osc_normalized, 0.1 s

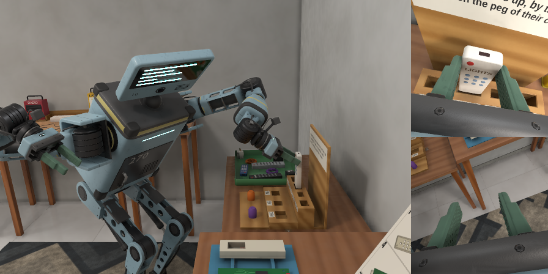R 336 -448 320, 73 32 -60, 40 -92 1, 50. L 672 219 188, 69 48 -54, 57 -82 0, 46. Base. Camera 1185 -879 643, -62 73 -29, 77 63 -5

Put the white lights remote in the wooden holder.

[0.000, 0.000, 0.000, 0.000, 0.000, 0.000, 0.09, 0.000, 0.003, -0.069, 0.000, 0.000, 0.000, 0.38, 0.000, 0.000, 0.000]
